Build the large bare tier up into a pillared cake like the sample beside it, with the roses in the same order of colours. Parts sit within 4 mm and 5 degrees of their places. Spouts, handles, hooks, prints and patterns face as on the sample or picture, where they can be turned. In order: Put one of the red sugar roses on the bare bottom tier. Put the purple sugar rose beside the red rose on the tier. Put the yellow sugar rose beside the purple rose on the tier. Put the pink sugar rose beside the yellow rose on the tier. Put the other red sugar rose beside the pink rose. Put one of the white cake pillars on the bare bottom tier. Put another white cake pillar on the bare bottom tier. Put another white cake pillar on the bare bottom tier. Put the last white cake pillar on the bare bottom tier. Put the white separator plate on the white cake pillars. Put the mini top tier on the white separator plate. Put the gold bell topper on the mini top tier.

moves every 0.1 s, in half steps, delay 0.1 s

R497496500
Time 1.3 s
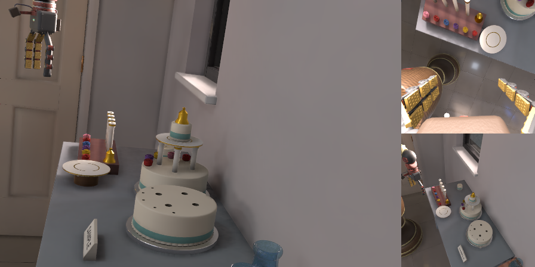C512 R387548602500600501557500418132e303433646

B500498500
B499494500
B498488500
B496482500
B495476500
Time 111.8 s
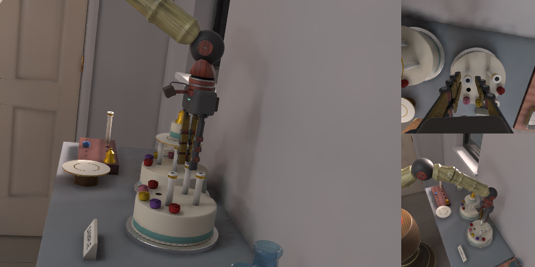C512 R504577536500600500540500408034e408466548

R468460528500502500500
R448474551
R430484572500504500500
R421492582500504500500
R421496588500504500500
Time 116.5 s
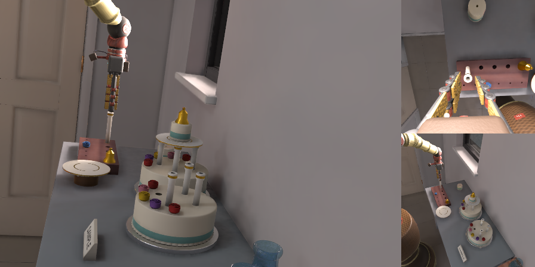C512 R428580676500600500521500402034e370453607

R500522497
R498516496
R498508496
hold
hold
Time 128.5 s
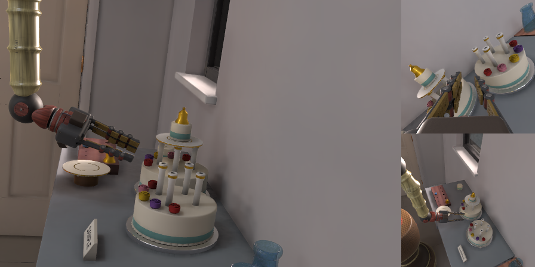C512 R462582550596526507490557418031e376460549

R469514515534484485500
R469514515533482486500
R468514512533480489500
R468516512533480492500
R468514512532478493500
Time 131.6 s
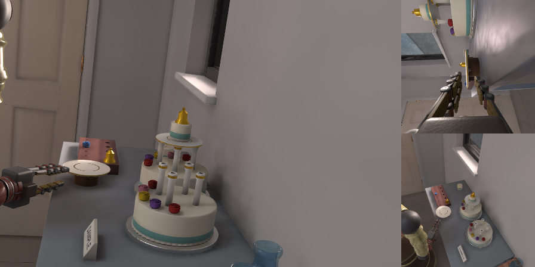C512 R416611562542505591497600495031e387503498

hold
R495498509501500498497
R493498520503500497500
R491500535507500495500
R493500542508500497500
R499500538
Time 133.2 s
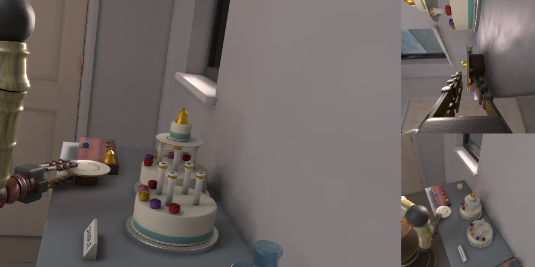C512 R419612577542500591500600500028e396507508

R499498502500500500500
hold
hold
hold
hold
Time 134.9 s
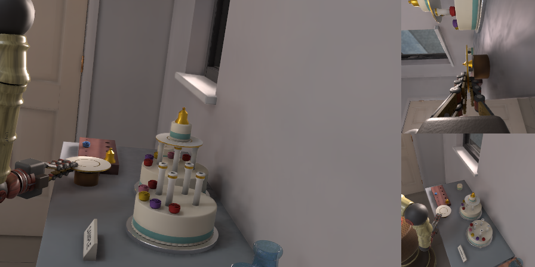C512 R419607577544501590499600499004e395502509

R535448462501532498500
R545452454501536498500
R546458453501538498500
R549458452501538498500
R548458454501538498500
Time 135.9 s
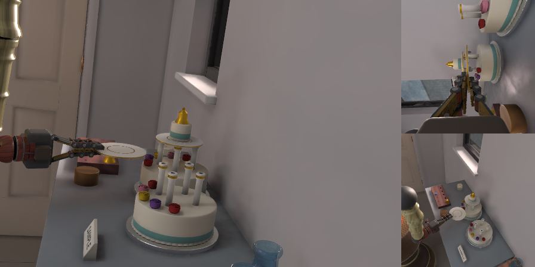C512 R442585556588501548499600500004e387480518

R557456465501540498500
R557456467500540500500
R557458470500538500500
R560458473500538500500
R562456477501538498500
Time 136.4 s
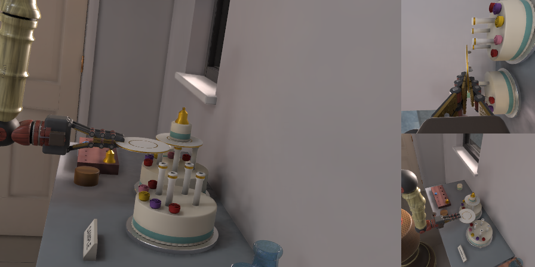C512 R457575546599501516500600500004e388470535

R562456480501540498500
R564458484498540499500
R566460485500538500500
R567466486500538500500
R566482488500536500500
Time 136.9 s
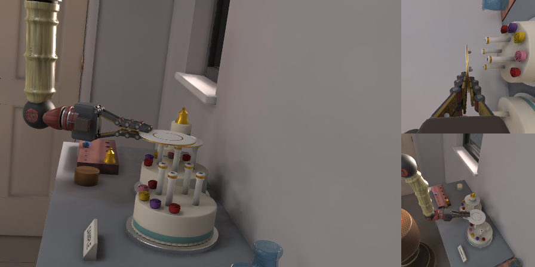C512 R474565541598500482500600500004e388462554

R559502490500536500500
R545528494501534498500
R530548496500532500500
R511548499500522500500
R502534501500512500500
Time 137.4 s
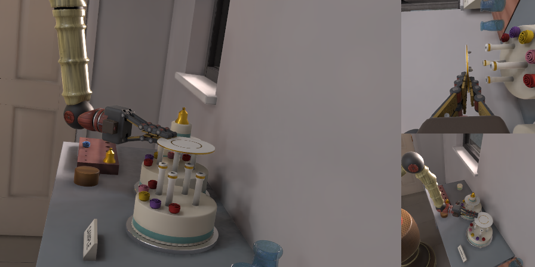C512 R488569538588500453500600500004e397468566

R494516500
hold
hold
hold
hold
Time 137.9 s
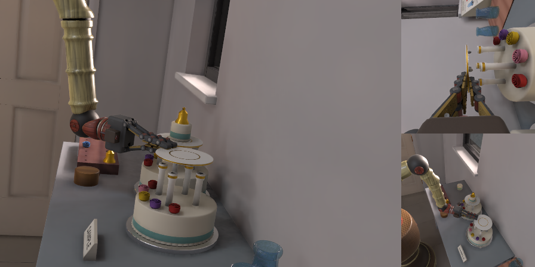C512 R488574538586500448500600500004e400473569

hold
R497500497
R495502493
R497502492
R497500495
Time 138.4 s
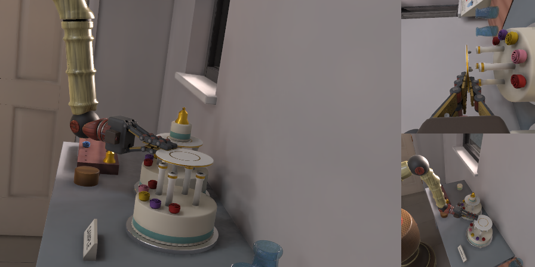C512 R488575537586500448500600500004e401473568

R498506499
R497512500
R497514500
R497512500
R496510502502500501500
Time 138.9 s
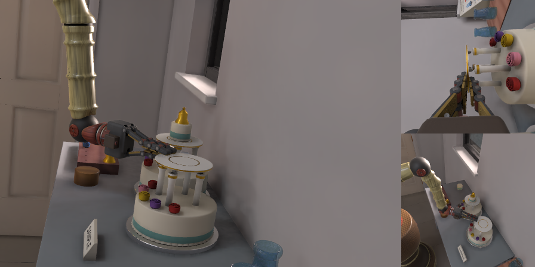C512 R488578536586500448500600500004e403476568

R496506502503500503500
R497506503
R499506502505498504500
R499508502
R496506502505498504500
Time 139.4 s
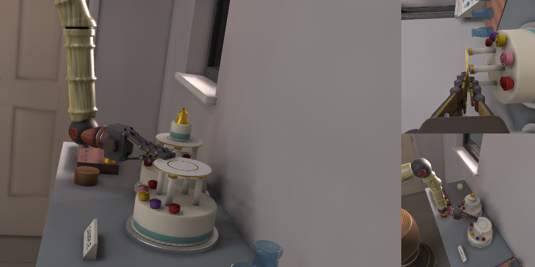C512 R488580536585502448499600501004e403477568

R496506502
R496508502505500504500
hold
hold
R496508502503498505500
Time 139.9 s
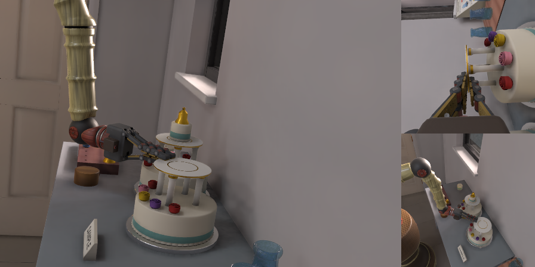C512 R488580537585502448499600502004e403477568

hold
hold
R497504500502498501500
R497502500500498500500
R498500499498498499500
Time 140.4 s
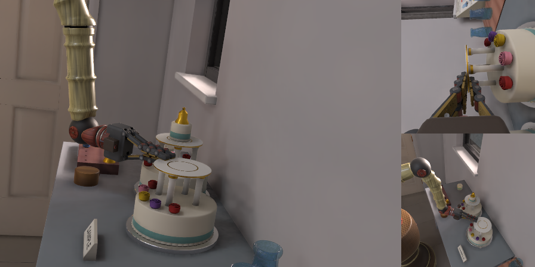C512 R488580537585502448498600502004e403477568

R498500499498498499514
R498498499
hold
hold
hold
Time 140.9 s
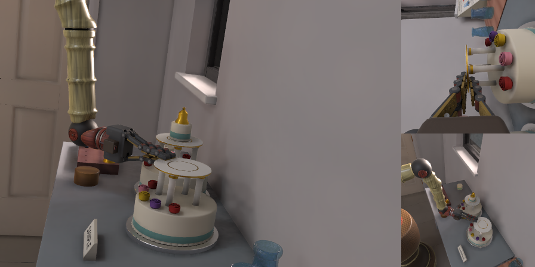C512 R488581537586501449499600501009e404478568

R496494499500500500500
hold
R497496500
hold
hold
R485496508
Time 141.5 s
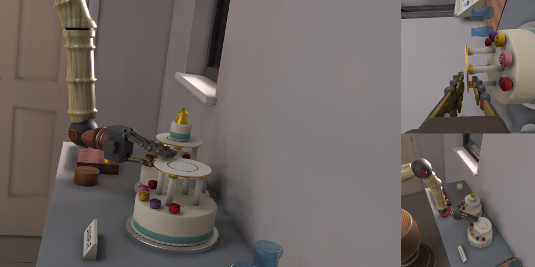C512 R488581536586501449499600501020e404478568

R473496516500500500540
R455496530500500500540
R445496542500498500540
R443494567500492500540
R450490589498488499540
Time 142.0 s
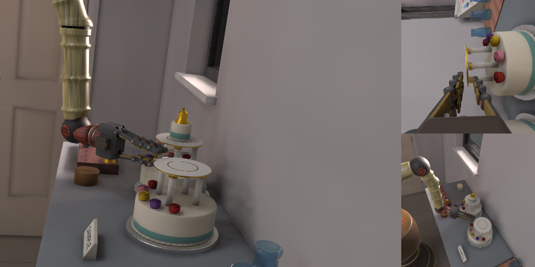C512 R480581542586502449499600501025e401477572

R458488604498482499540
R464488609497476500537
R469488603490472502500
R473490596483470507500
R479494582482470511500
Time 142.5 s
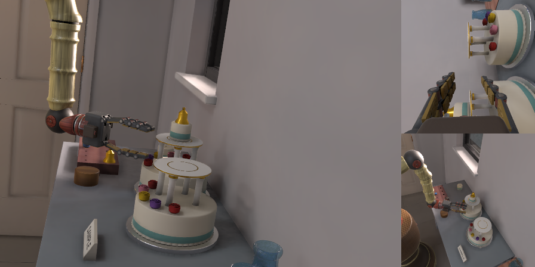C512 R470578567594501465498600497068e393474585

R483494575483472514500
R487496570483470517500
R490496570484468518500
R491498569484468518500
R492498567483468517500
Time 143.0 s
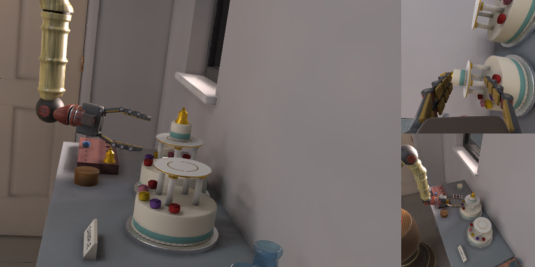C512 R465578587599510489488597480078e385467588

R494500566483466517500
R496500563484466515500
R497502558483468517500
R499502557483468517500
R500502555482470518500
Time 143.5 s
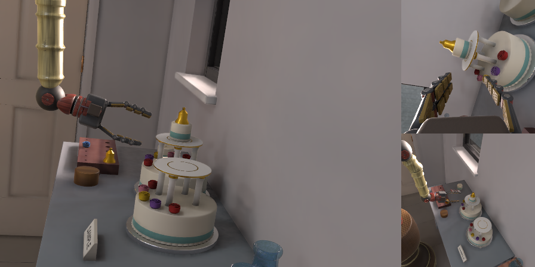C512 R464579604596524513483591462078e380459585

R500502552480470520500
R500502552480470520500
R501504551480470520500
R505504552479472519500
R507504553479472519500
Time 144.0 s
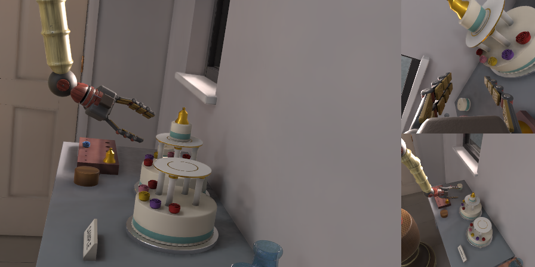C512 R464580618585543531481579442078e375452581

R507506556479474519500
R507506556477478520500
R510506559475478520500
R512506560473480522500
R513510559473480522500
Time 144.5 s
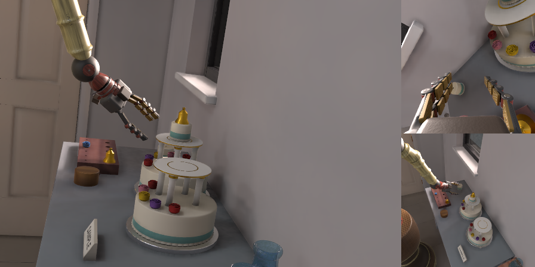C512 R467583633568563537484562423078e373448582

R514510557476480522500
R515512556476480522500
R517510554475480520500
R518512555475478520500
R517512557476478522500
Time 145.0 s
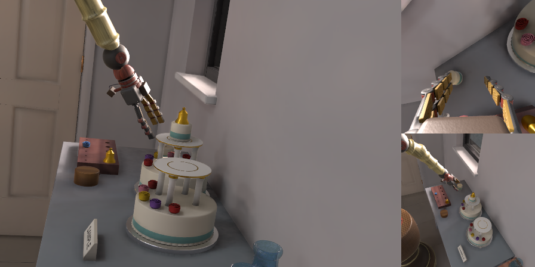C512 R471587649548583530489539409078e379451590

R519514558478478523500
R521512555479478521500
R524514552479478521500
R522514554479478521500
R522516554478480523500
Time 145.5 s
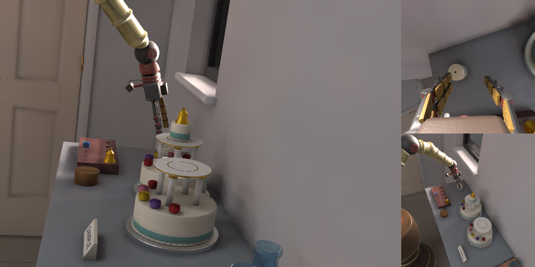C512 R476591664525595518503518402078e390461602

R522518551480480523500
R520524547480480523500
R517528538483480520500
R509528521488488514500
R503522505496494507500
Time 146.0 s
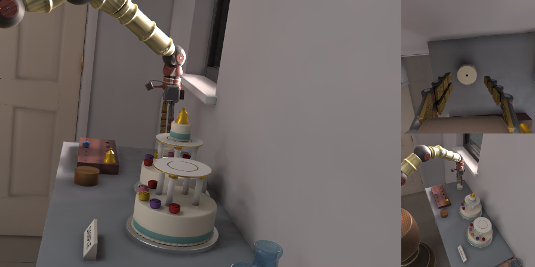C512 R482598678503600502520501402078e404483616

R498510496
hold
hold
hold
hold
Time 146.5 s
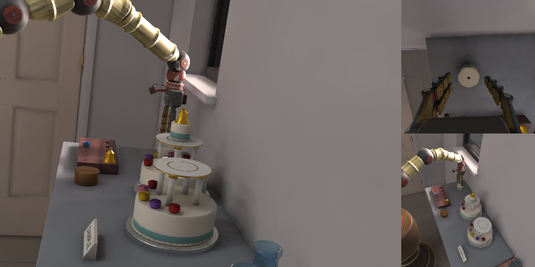C512 R482601678500600500522500402078e406488618

hold
hold
R500496494
hold
hold
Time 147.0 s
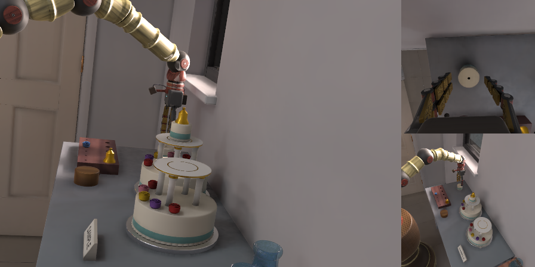C512 R482601678500600500522500402078e406488618

hold
R495500496
R492506493
R494516495
R498524496
R500538497
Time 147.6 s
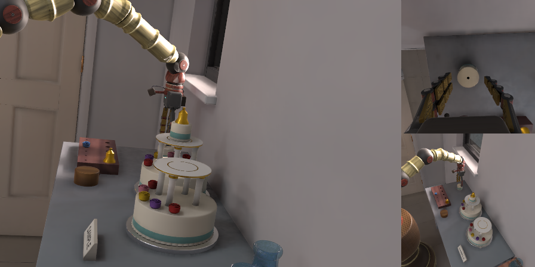C512 R482603678500600500522500402078e406488618

R498546496
R498544496
R500530497
R500514497
hold
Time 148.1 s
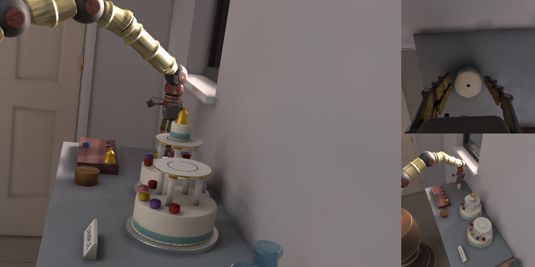C512 R482614678500600500522500402078e408494620

hold
R497496497500500500478
hold
R500496497
hold
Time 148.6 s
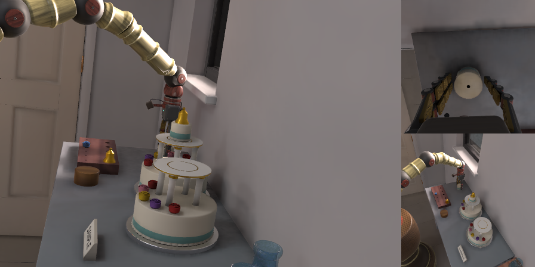C512 R482615678500600500522500402078e408494620

hold
hold
hold
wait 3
R497484497
R498466496
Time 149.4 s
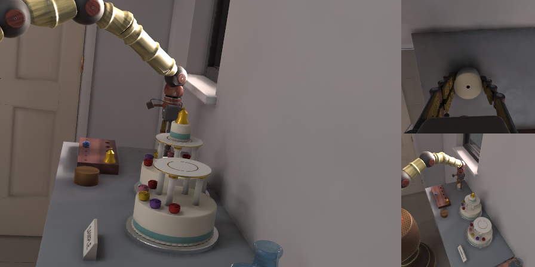C512 R482615678500600500522500402059e408494620

R498436493
R497414485
R495400466
R495398448
R493406428
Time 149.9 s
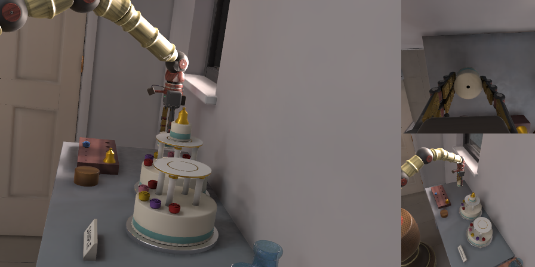C512 R481599675500600500522500402059e405484616

R492416417
R490430407
R489438403
R487448396
R488452392
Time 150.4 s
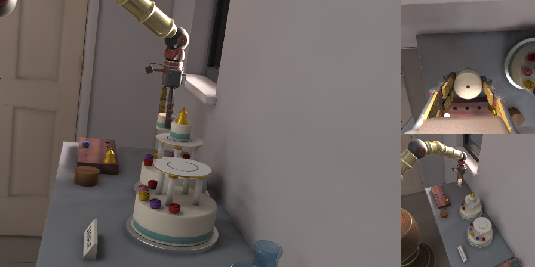C512 R479579654500600501522501402059e398465602

R489458390
R487462389
R487468389
R489470387
R487472386
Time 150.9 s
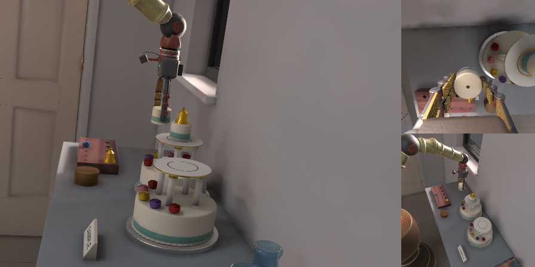C512 R477569627500600501522501402059e390453586

R487472386
R489474387
R492474387
R494476387
R497478387
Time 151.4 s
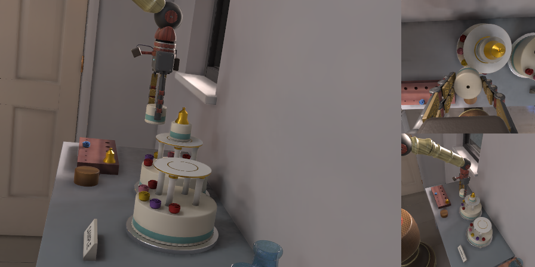C512 R475563598500600501522501402059e383446572

R503480386
R507482387
R514484388
R522488389
R527492392
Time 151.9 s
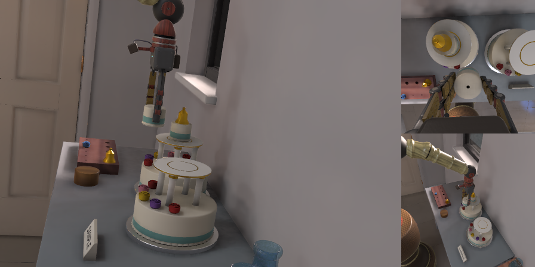C512 R477559569500600501522501402059e381444561

R533496394
R543500397
R551504401
R557510406
R562514413
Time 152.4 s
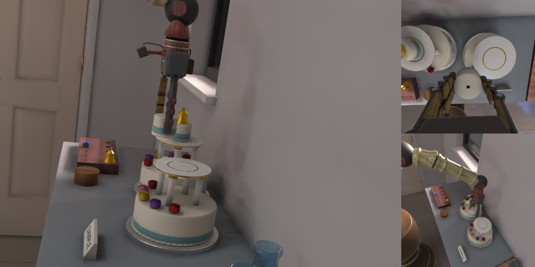C512 R487559541499600501522501402059e390449551

R553522429
R540528447
R521528473
R505522491
R496512502
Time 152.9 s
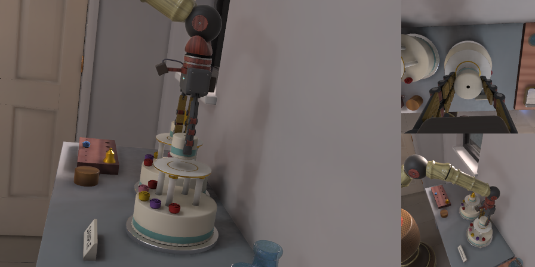C512 R500566525499600501522501402059e402459543

hold
hold
hold
hold
hold
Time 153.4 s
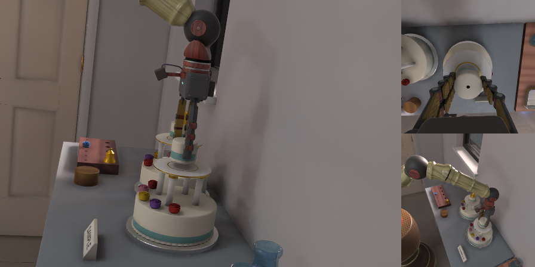C512 R500568525500600500522500402059e403460543

hold
R495494503
hold
hold
hold
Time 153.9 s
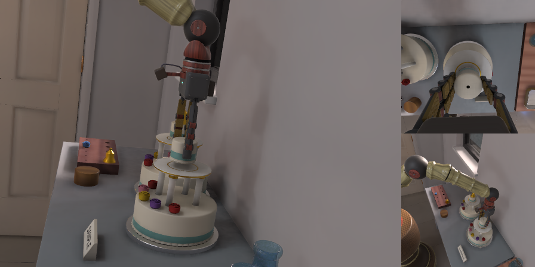C512 R500568525500600500522500402059e402459543

R500500503
R502504504
R500508503
R497508500
R496510499
R496508499
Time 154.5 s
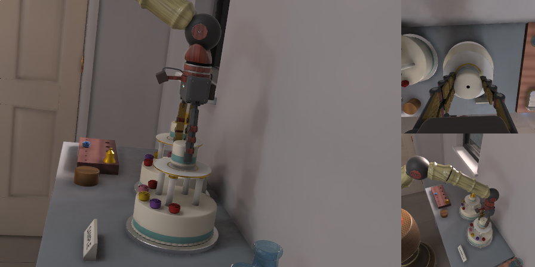C512 R500570525500600500522500402059e404461543

R497504500
hold
hold
R496498502500500500515
R496496502
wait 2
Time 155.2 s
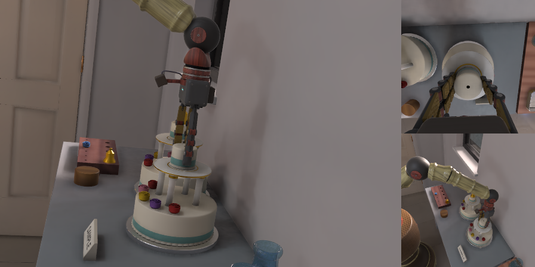C512 R500572525500600500522500402059e404461543

R497496500
hold
hold
hold
R497482500
R497468500
